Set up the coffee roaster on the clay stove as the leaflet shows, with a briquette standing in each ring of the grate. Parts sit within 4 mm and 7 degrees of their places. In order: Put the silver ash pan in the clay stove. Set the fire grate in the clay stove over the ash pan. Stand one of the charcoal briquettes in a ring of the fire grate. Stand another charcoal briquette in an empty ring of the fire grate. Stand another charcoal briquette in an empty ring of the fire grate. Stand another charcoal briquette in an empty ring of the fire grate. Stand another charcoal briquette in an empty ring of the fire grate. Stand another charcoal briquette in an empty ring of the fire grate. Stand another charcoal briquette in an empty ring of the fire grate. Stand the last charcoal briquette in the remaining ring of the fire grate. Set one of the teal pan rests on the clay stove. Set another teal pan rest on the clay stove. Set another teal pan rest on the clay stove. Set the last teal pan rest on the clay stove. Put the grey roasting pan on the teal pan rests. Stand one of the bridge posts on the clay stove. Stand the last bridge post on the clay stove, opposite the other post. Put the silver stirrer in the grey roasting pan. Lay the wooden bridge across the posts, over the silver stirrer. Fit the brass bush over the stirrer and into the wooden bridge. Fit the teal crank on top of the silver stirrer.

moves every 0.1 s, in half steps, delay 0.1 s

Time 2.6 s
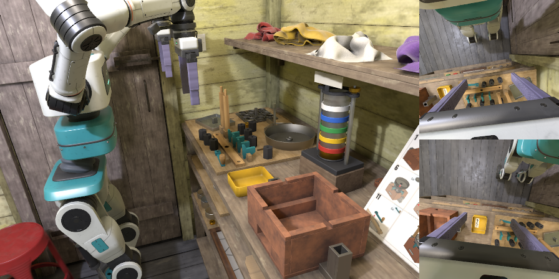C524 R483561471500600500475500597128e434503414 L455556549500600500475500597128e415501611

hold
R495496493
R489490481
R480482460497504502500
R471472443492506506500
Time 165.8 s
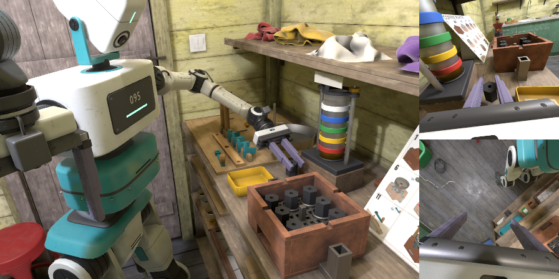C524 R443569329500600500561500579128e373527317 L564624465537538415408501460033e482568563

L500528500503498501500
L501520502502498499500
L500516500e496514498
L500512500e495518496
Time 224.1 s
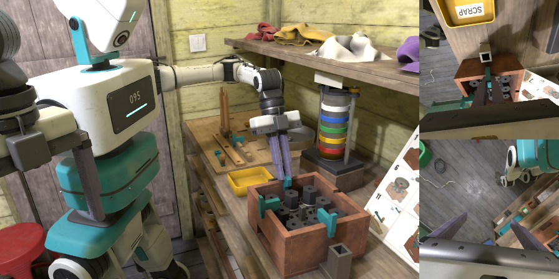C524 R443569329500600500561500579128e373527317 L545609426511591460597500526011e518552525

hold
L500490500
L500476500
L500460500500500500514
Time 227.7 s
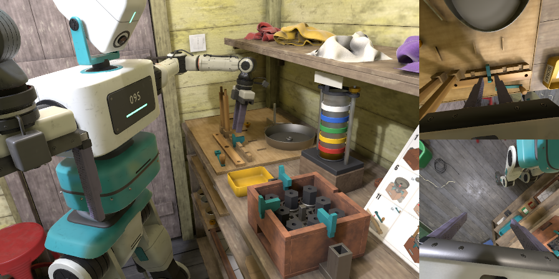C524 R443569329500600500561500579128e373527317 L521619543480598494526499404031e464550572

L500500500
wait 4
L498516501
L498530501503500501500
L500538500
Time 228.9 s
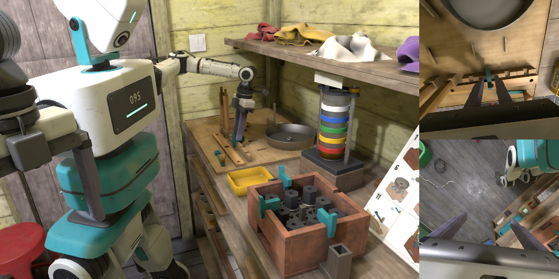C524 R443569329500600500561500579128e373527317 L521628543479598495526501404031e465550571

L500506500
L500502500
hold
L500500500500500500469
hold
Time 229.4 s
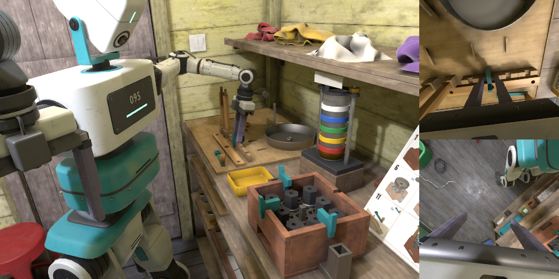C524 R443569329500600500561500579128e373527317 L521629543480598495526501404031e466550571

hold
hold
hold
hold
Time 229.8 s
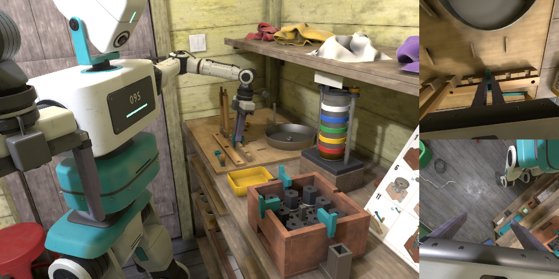C524 R443569329500600500561500579128e373527317 L521629543480598495526501404011e466550571

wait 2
L500486500
L500472500
L500462500
L501460497500496500500
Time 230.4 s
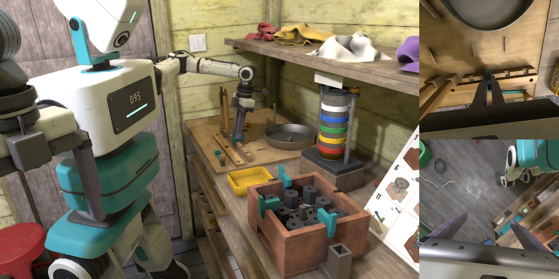C524 R443569329500600500561500579128e373527317 L521624543480598495526501404011e465549571

L498468487500488500500
L498478475498482501500
L496482466497474499500
L498482455497466499500
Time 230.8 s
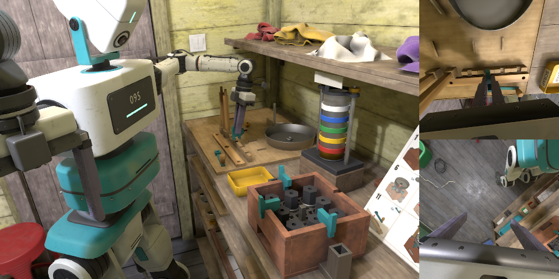C524 R443569329500600500561500579128e373527317 L521619538481598492539500408011e464549572

L498482448497462499500
L500484447498462501500
L502484446498462501500
L502484443497462499500
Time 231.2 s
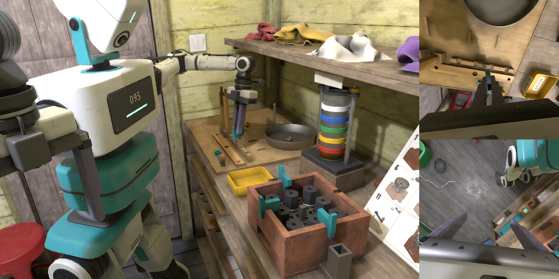C524 R443569329500600500561500579128e373527317 L521616528484598486561499421011e464549571

L503484440497462499500
L504482439498462501500
L506482438498462501500
L509482438498462501500
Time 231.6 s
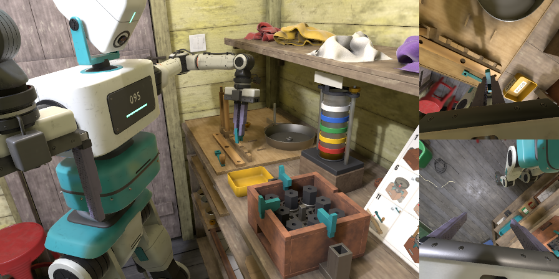C524 R443569329500600500561500579128e373527317 L522612515488598481581498441011e467549571

L512482436497462499500
L513482433497462499500
L514480432498462501500
L518478430498460501500
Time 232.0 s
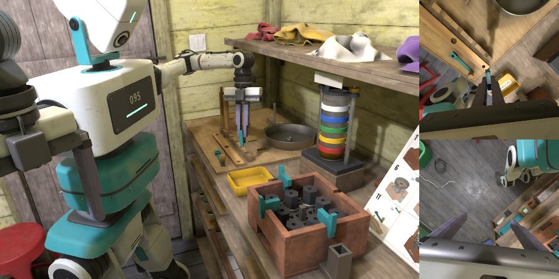C524 R443569329500600500561500579128e373527317 L524608499495597477595498470011e476550568

L521478428497460499500
Re500500500 L523480427497462499500e554496473
L525480427497462502500
L528478428498462501500
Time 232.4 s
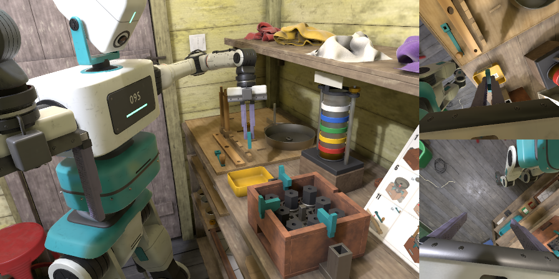C524 R443569329500600500561500579128e373527317 L529603483502597476600498499011e488550562

L530480426498462501500
L531480425498460501500
L534480426498460501500
L537482426498462501500
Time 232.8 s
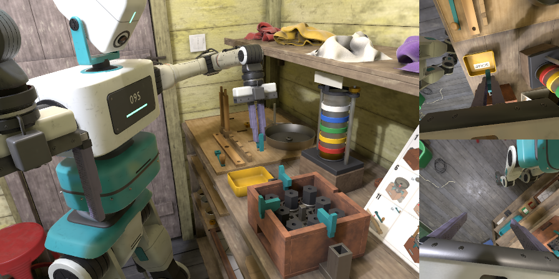C524 R443569329500600500561500579128e373527317 L535599469507597476597499524011e499549553

L538484431498462501500
L539484432500462500500
L540486434500462500500
L538488435498462501500e537480434
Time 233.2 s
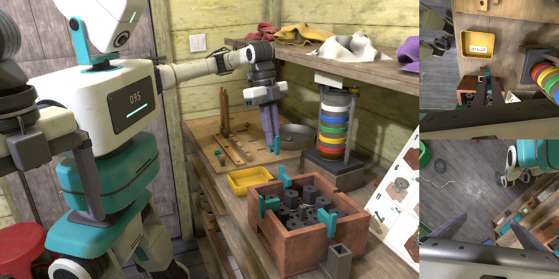C524 R443569329500600500561500579128e373527317 L544596453512597479586500551011e511547539

L539490440498460501500
L537492444500462500500
L536496446500462500500
L537498448500462500500
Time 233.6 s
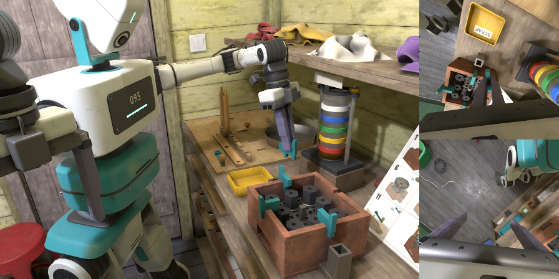C524 R443569329500600500561500579128e373527317 L552594440517597484568501573011e519544524

L537498451500462500500
L533498453500462500500
L533500456500462500500
L531504457500462500500
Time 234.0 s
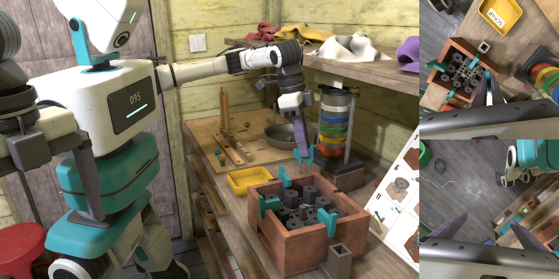C524 R443569329500600500561500579128e373527317 L560594430520597489544501590011e523542509

L531506460500462500500
L529506461500462500500
L526506463500462500500
L525508466500462500500
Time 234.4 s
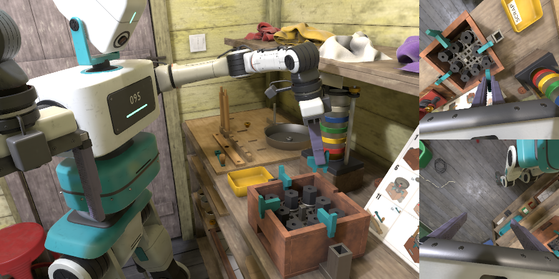C524 R443569329500600500561500579128e373527317 L567596420521598497512501599011e523542490

L524512467500464500500
L524512467500464500500
L520512472502468499500
L514512478502472499500
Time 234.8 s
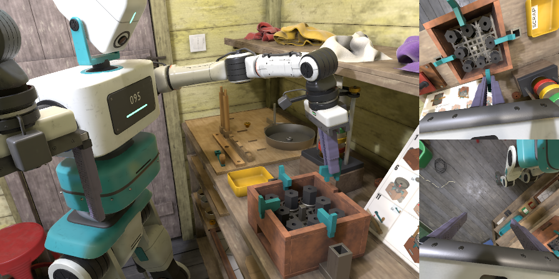C524 R443569329500600500561500579128e373527317 L572598413520598503485500599011e521542475

L510510486499480498500
L507508493499488498500
L505508497500494500500
L502506496500496500500
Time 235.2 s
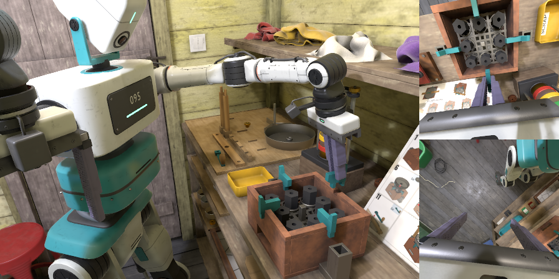C524 R443569329500600500561500579128e373527317 L574601411520598506474500597011e519543470

hold
hold
hold
hold
hold
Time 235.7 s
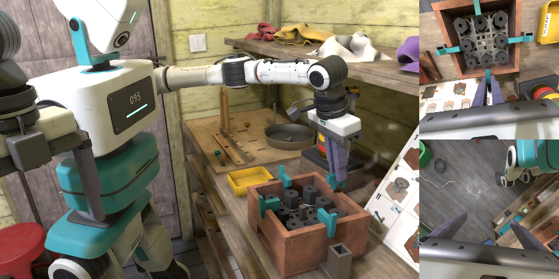C524 R443569329500600500561500579128e373527317 L574601411520598506473500596011e519543469

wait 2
L500502500
L500504500e500494500
L500506500501500497500
L500504500501502497500
L499508498
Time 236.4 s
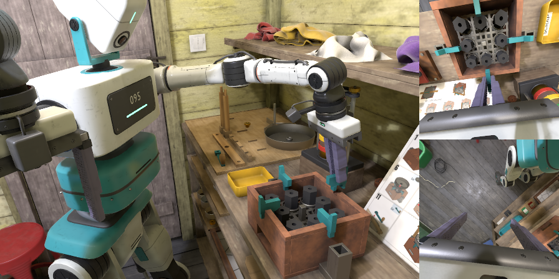C524 R443569329500600500561500579128e373527317 L574602411521598506474500597011e519543470

L499508498
L500510500
L500510500
L500510500
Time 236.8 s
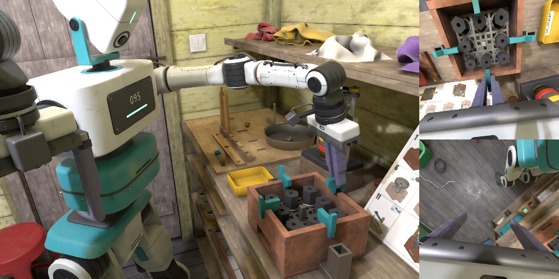C524 R443569329500600500561500579128e373527317 L574604411521598506474500597011e520544470

L500510500
L500510500
L500510500
L500510500
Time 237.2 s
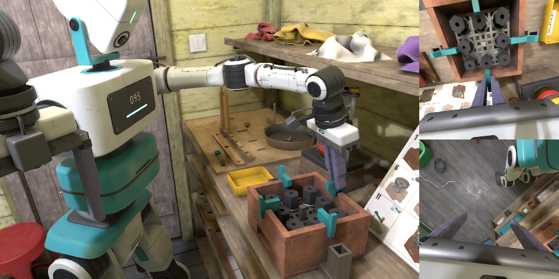C524 R443569329500600500561500579128e373527317 L574607411521598506474500597011e520545470

L500510500
L500510500
L500510500
L500508500
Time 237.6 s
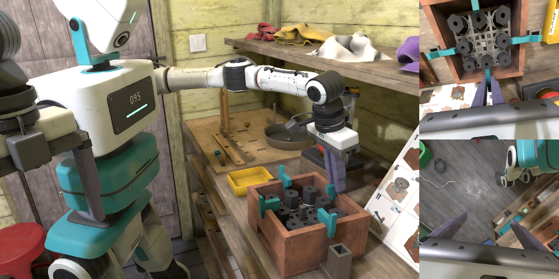C524 R443569329500600500561500579128e373527317 L574609411521598506474500597011e520546470

hold
hold
L500500500500500500510
L500500500500500500506
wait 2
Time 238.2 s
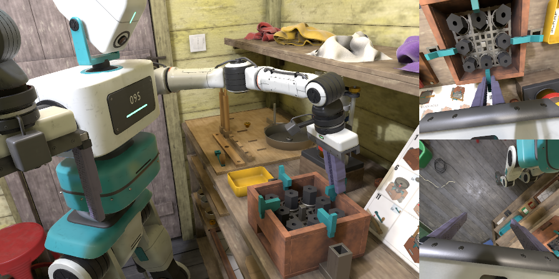C524 R443569329500600500561500579128e373527317 L574609411521598506474500597022e520547471

hold
hold
L500492500
L500478500
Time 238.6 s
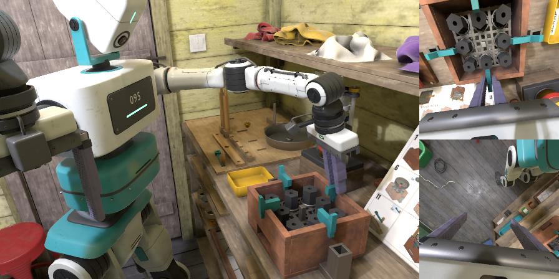C524 R443569329500600500561500579128e373527317 L574609411521598506474500597017e520547471

L500460500500500500530
L498444501
L498444516
L497456538
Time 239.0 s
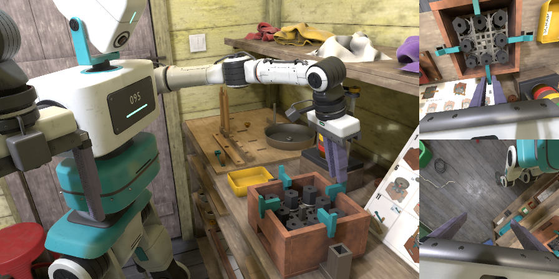C524 R443569329500600500561500579128e373527317 L574600411521598506474500597025e519543470

L493474565501500497500e520482579
L489490590502500496500e521492605
L483506603503498498500e512502617
L480518606503498498500e504506616
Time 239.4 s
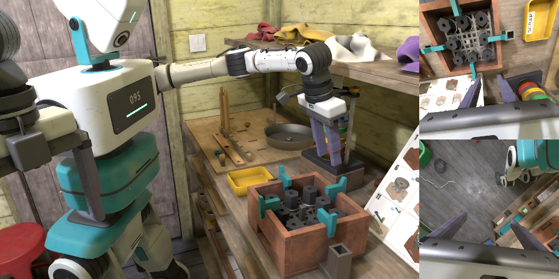C524 R443569329500600500561500579128e373527317 L571595430524597507474500597047e523540492

L477524605503500498500
L476528603503500498500
L476532603505500497500
L479536604505498497500
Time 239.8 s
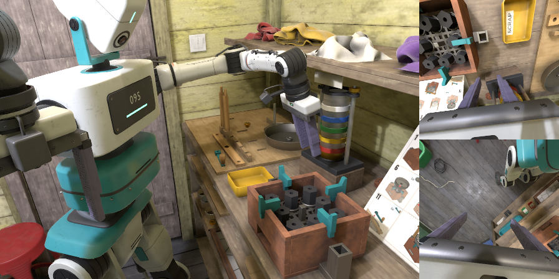C524 R443569329500600500561500579128e373527317 L567600449527596508474499597047e522542511

L481536603503498498500
L479538601503500498500
L482538602505500497500e457512583
L487536601505500497500e452510579
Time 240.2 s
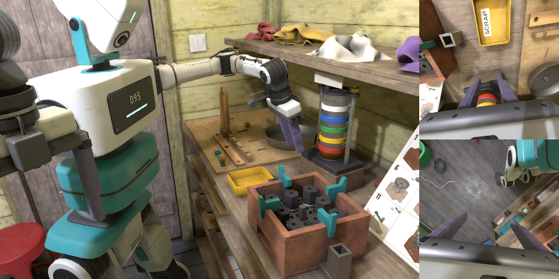C524 R443569329500600500561500579128e373527317 L562609475531595511474497596047e513547536

L491534600502500496500e443512580
L493534604502500496500
L500532607
L506528605503500498500
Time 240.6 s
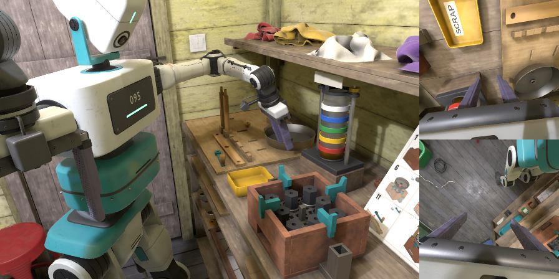C524 R443569329500600500561500579128e373527317 L560616494533594512474496596047e503549549

L515526604502500496500
L521522605501500494500
L528518605
L533514601499500496500
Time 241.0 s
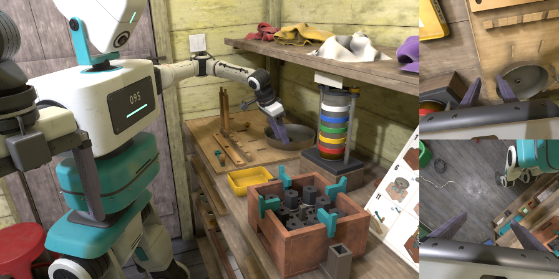C524 R443569329500600500561500579128e373527317 L564621517536592513474496596047e489552561

L539512599
L543508599498500497500
L544506589498500497500
L542504576
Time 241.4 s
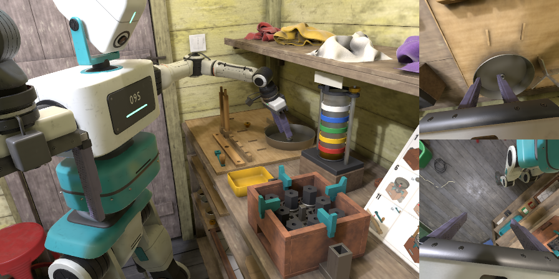C524 R443569329500600500561500579128e373527317 L574624541538592511474499597047e481552565

L533504555499500498500
L525504536
L515504521
L507504510
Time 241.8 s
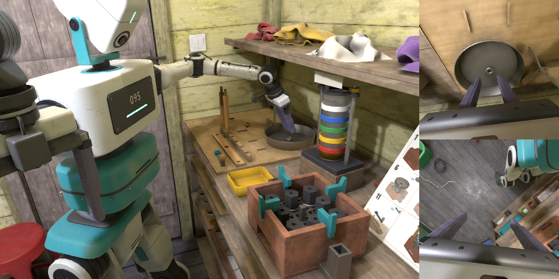C524 R443569329500600500561500579128e373527317 L579624550538592510474500597047e482552565

L503504505
hold
hold
hold
hold
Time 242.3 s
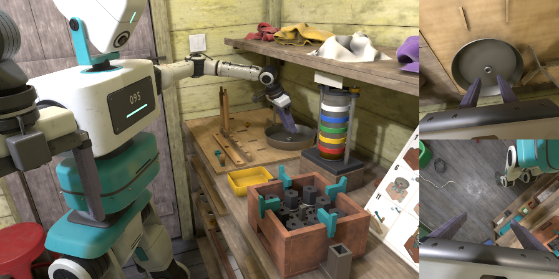C524 R443569329500600500561500579128e373527317 L580625551539592511474500597047e483553565

hold
L500500500499500498500
hold
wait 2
L499516498
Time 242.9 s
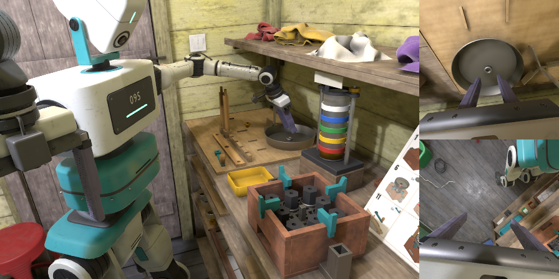C524 R443569329500600500561500579128e373527317 L580625551539591510474500597047e482553565

L501532497
L502540499
L502538499500498500500
L500530500
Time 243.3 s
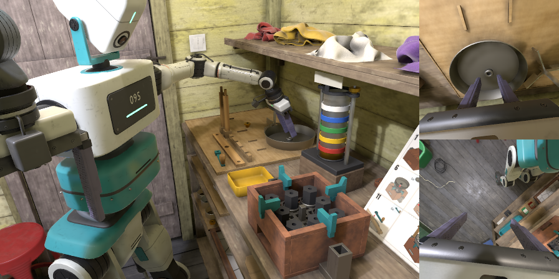C524 R443569329500600500561500579128e373527317 L580631551539591511474500597047e483553564

L500520500
L500512500
L500506500e504496499
Le503492501
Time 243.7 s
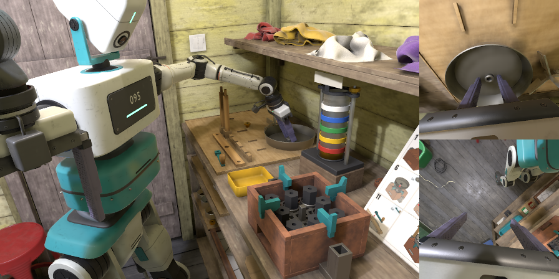C524 R443569329500600500561500579128e373527317 L580636550539591511473500596047e484554564

hold
hold
L500500500500500500469
hold
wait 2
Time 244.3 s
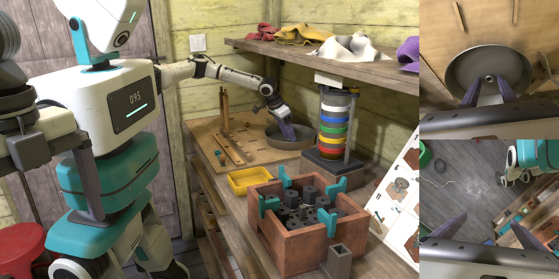C524 R443569329500600500561500579128e373527317 L580636550539591511473500596047e485553564

hold
hold
hold
hold
L499486498
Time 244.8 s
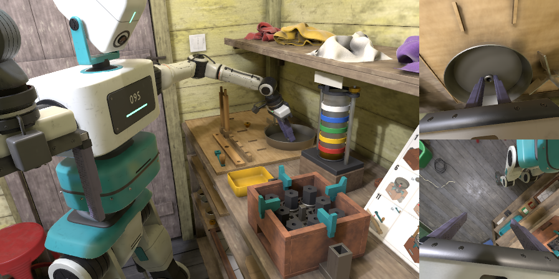C524 R443569329500600500561500579128e373527317 L580636551539591511473500596028e485553564

L498472497
L490456485
L473454468
L458448446
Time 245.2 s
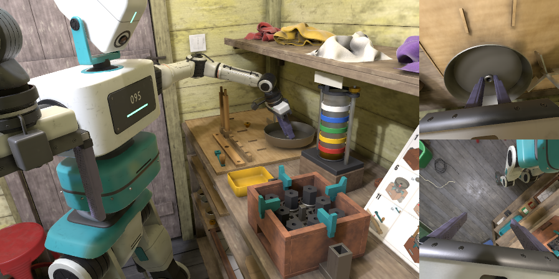C524 R443569329500600500561500579128e373527317 L578631548539592511473500596028e483553564

L447450430
L444450417
L443454413
L448454410
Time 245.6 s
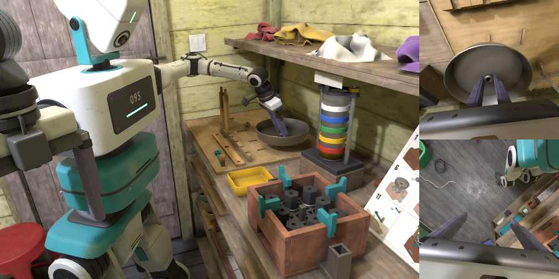C524 R443569329500600500561500579128e373527317 L565620531539591511473500596028e478551567

L450454408497502499500
L455454405
L458454403
Re498500501 L463456399e556488469
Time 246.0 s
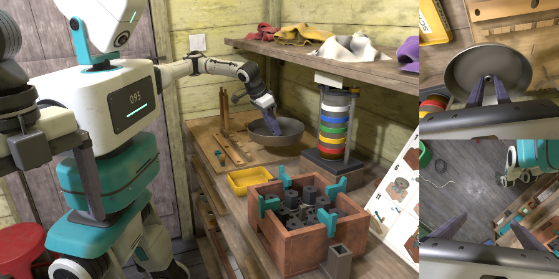C524 R443569329500600500561500579128e373527317 L555611511539591510473501596028e484551564

L466456397e566484458
L471456397e570480450
L475458396e574476438
L479458395
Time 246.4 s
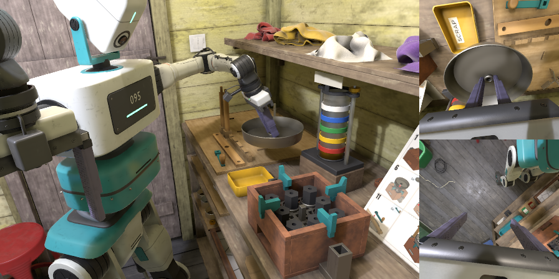C524 R443569329500600500561500579128e373527317 L549603489539591510473501596028e499547553

L481460394
L486462394
L492464392
L496468391
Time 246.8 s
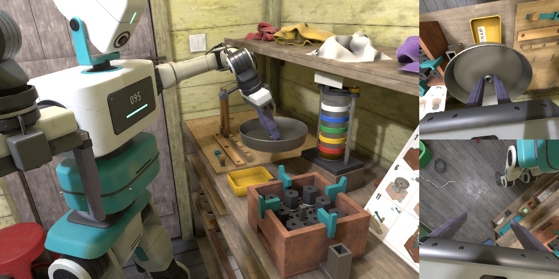C524 R443569329500600500561500579128e373527317 L546595466539592511473500596028e514542533

L499470392e542476394
L501476391e532472394
L505480390e518458396
L508486391500502500500e510464394
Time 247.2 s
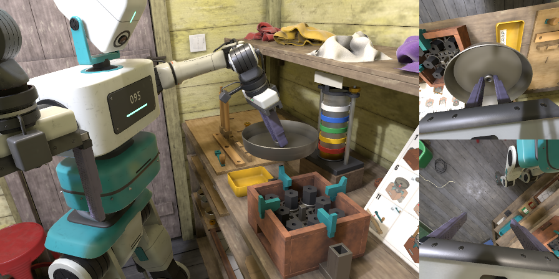C524 R443569329500600500561500579128e373527317 L546591442539592511473500596028e521535509

L512490390e504478393
L515498391
L516504395
L513512409
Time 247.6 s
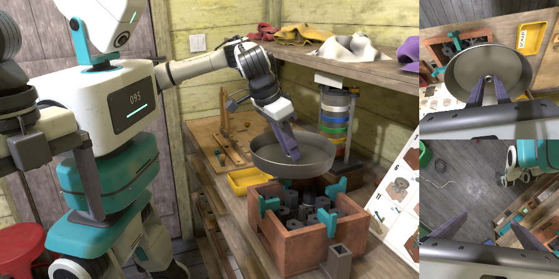C524 R443569329500600500561500579128e373527317 L549591421538592511473499596028e522533491

L511518424
L510518447
L507514468
L504508485
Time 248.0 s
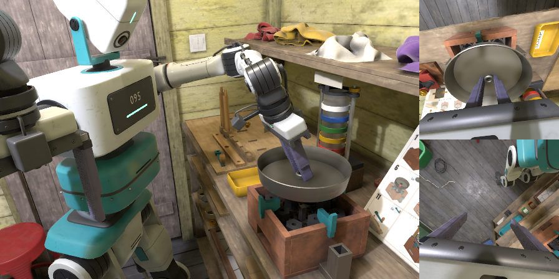C524 R443569329500600500561500579128e373527317 L551595406538592511474500596028e520536474

L501504494500500500500
hold
hold
hold
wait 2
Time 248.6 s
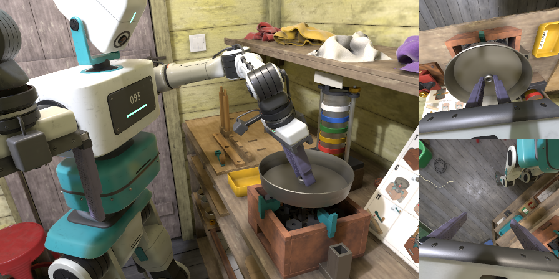C524 R443569329500600500561500579128e373527317 L552597405538592511474500596028e519537472

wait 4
L498494501
hold
hold
hold
L498502501501500497500
L499512503
L499518503
L499518503e502506499
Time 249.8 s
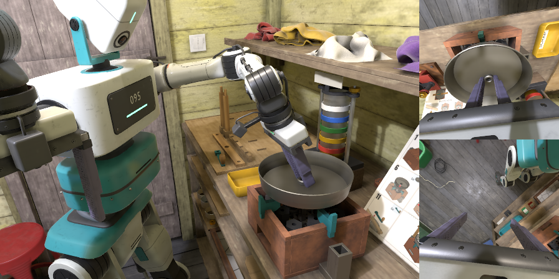C524 R443569329500600500561500579128e373527317 L552599405539591511474500596028e520538473

L498516501e501504502
L497512499e501504497
L499506498e500504500
L499502498e499498498
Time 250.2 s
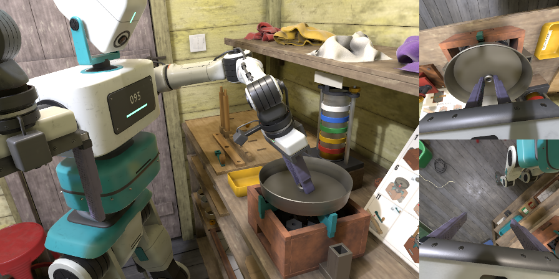C524 R443569329500600500561500579128e373527317 L552603405539591511474500596028e520540473

hold
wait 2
L498500501500500500510
L498500501500500500505
hold
